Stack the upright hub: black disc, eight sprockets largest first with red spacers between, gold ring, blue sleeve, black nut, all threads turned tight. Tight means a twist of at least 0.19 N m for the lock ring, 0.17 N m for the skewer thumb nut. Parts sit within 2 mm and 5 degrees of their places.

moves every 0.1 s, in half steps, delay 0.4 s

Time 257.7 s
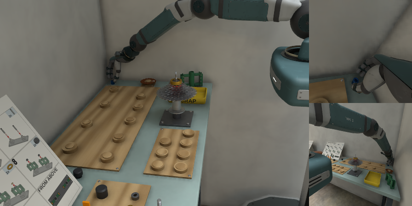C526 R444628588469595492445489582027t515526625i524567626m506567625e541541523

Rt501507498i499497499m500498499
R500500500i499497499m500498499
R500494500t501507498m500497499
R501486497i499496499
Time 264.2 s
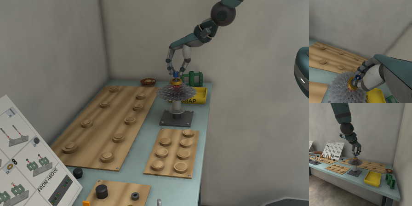C526 R513590494478596483417492556012t515533625i524560626m506560625e595469477

R502502499
R501502502i499496499m501499500
R501502502
R499502503
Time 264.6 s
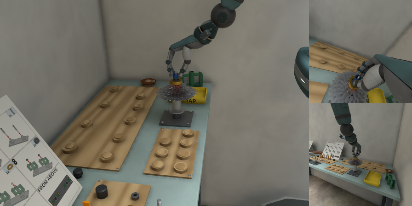C526 R513591494478596483417492556012t515533625i524560626m506560625e595469477

R498504501
R500510500
R500514500
R500510500
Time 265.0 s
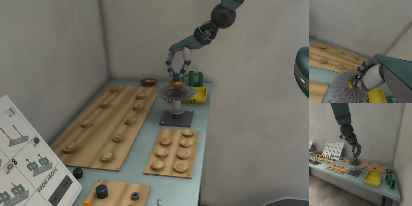C526 R513592494478596483417492556012t515533624i524560626m507560625e594469477

hold
hold
hold
Rt500502500i499499500m500499500
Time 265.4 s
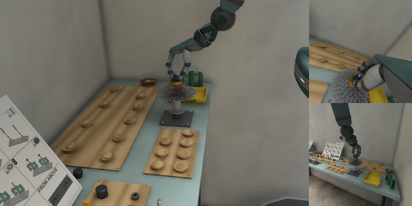C526 R513593494478596483417491556012t515533624i524559626m507560625e593470478

Rt500501500i500499500m500500501
Rt500498500i500502500m500502500
Rt500495500i500504500m500505500
Rt500491500i500509500m500509500
Rt500491500i500508499m500509500
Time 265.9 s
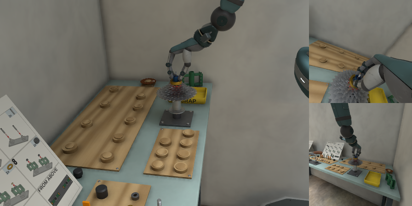C526 R513593494478596483417491556012t515533625i524560626m507560626e592470478

Rt500490500i500504499m500504500
hold
R500492500t500499500
R500476500t500503500
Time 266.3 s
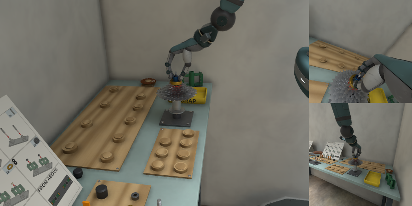C526 R513593494478596483417491556021t515530624i524566626m507566626e592470478

R500474500
R500486500
hold
hold
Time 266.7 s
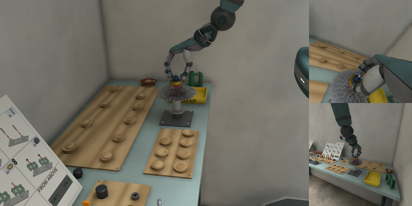C526 R513592494479596483417492556030t515523624i524568625m507568625e594469477

R485506484500494500500t500488500i500512500m500512500
R467514466502488499500
R449524449501482497500
R437528438501480497500
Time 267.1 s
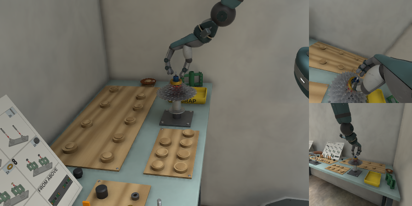C526 R513590494478596483417492556028t515525624i524568625m507568625e596468477

R432530431501478497500
R429530426503478497500
R428532424503478497500
R428532424503480497500
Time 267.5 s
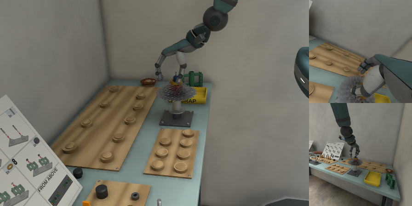C526 R505594487482597482412492548050t515514624i524580625m507580626e590471476

R429530426501482497500
R429530426502482499500
R428532424504482499500
R426532424504482499500
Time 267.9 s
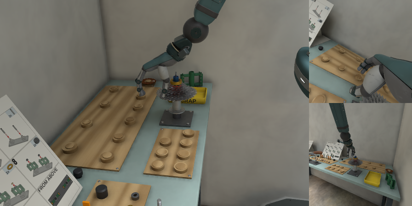C526 R491600472487597482406494533052t515513624i524580625m507580626e577478472

R429532426504484499500
R429530426504484499500
R429530426502486499500
R429532426502486499500
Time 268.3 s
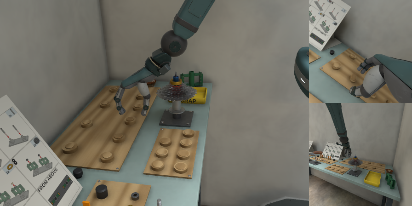C526 R475607456492598482402495520052t515513624i524580625m507580626e566488466

R429532428504486499500
R429530428504486499500
R432530431502488499500
R439528437502490499500
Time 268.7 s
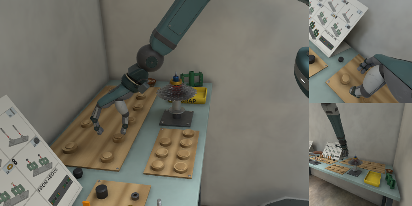C526 R460614441495599484400497508052t515513624i524580625m507580626e556501459

R449522449502492499500
R463514463502494499500
R481508481
hold
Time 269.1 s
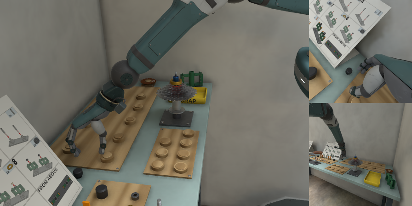C526 R446621426499599486400499498052t515513624i524580625m507580626e548518453

hold
hold
hold
R498516501t500507500i500494500m500494500
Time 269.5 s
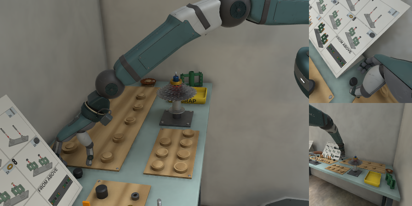C526 R439624420500599487400500494052t515513624i524580625m507580626e545532449

R498532501501500502500t500513500i500488500m500488500
R500536500t500513500i500488500m500488500
R502528499t500511500i499488500m500487500
R500516500t500508500i499495500m500494500
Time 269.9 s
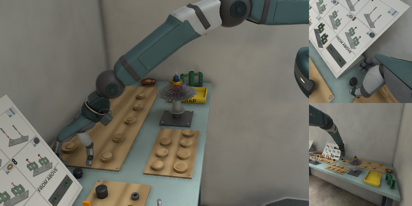C526 R439624420500599487400499494052t515513624i524580625m507580626e545532449

R500506500t500502500i500495500m500495500
Rt500499500i500499500
Rt500502499i500498500m499496499
R500500500500500500500t501505498
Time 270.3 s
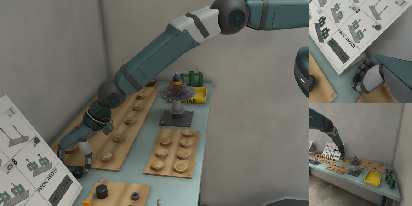C526 R439630420500599487400499494023t515527624i524566625m507566626e544537449

R500496500i500498499
R501488502t500505499i500497499m500497499
R506472506t500506499m500496498
R515458516500502500500t500507499i499496499m500495498
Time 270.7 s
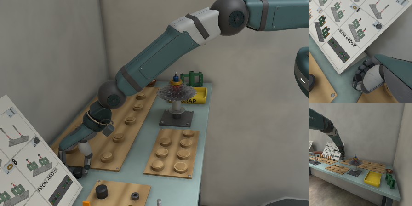C526 R439631420499599487400499494020t515528624i524564625m506563626e544538449

R534450536500504500500t500508498
R552450553500506500500
R563450562499508498500t500509498m500495498
R567450567499510498500t500510498i499496499m500494498
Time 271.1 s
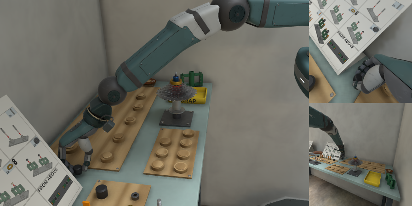C526 R441625421499599487400498495018t515529624i524563625m506562625e545531450

R568450569499510498500t501511497i499495499
R568452569501508497500t501512497m500493498
R566452570501510497500
R566454570500510500500
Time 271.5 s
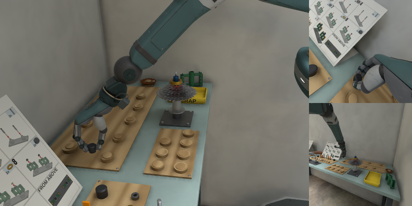C526 R451616432498599487400498500018t515530624i524563625m506562625e549515454

R568454569500510500500t500511497
R568456571501512497500
R566456572501512497500t500510497m500494497
R568458571499514498500t501509498
